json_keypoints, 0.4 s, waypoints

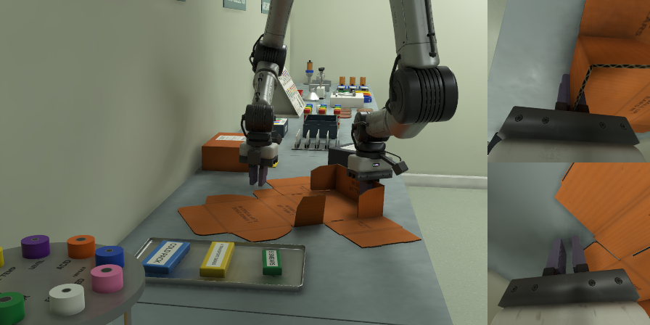R 161 -178 23, 0 -7 -100, -77 64 -4, 14. L -26 86 30, 1 0 -100, 100 0 1, 3. Base. Camera 696 1258 432, -32 -92 -23, -95 32 0
{"right": {"points": [161.7, -169.7, 142.4, 174.3, -188.9, 23.4, 148.2, -167.2, 22.0]}, "left": {"points": [-26.7, 85.8, 149.8, -14.8, 85.7, 29.9, -37.3, 85.7, 29.8]}, "base": [0.0, 0.0, 0.000]}

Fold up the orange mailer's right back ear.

{"right": {"points": [161.1, -168.4, 137.5, 173.8, -187.6, 18.5, 147.6, -165.9, 17.1]}, "left": {"points": [-26.5, 87.9, 139.9, -16.1, 87.8, 19.9, -36.6, 87.8, 19.9]}, "base": [0.1, 0.0, 0.000]}
